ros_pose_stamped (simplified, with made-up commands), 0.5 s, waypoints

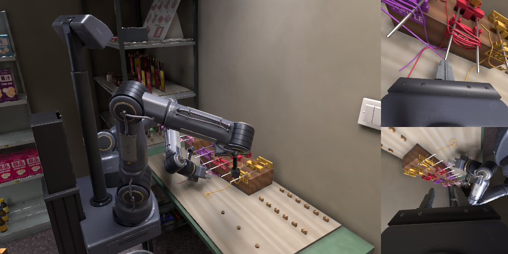R 369 -318 1081, 37 70 -62, -89 46 -1, 50. L 441 -99 845, 82 6 -57, 25 -93 25, 0. Base. Camera -165 -977 1522, 47 80 -37, 86 -51 -2
right_pose: {position: {x: 0.3689, y: -0.3181, z: 1.0810}, orientation: {x: -0.469, y: 0.768, z: 0.224, w: 0.375}}
right_gripper: {position: 0.0497}
left_pose: {position: {x: 0.4412, y: -0.0993, z: 0.8447}, orientation: {x: 0.870, y: 0.172, z: 0.458, w: 0.054}}
left_gripper: {position: 0.0001}
base: {forward: 0.0000, left: 0.0000, turn_left: 0.000}

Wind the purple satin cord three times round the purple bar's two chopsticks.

right_pose: {position: {x: 0.3685, y: -0.3181, z: 1.0814}, orientation: {x: -0.469, y: 0.768, z: 0.224, w: 0.375}}
left_pose: {position: {x: 0.4414, y: -0.0930, z: 0.8467}, orientation: {x: 0.870, y: 0.169, z: 0.460, w: 0.054}}
left_gripper: {position: 0.0000}
base: {forward: -0.0004, left: 0.0000, turn_left: 0.000}
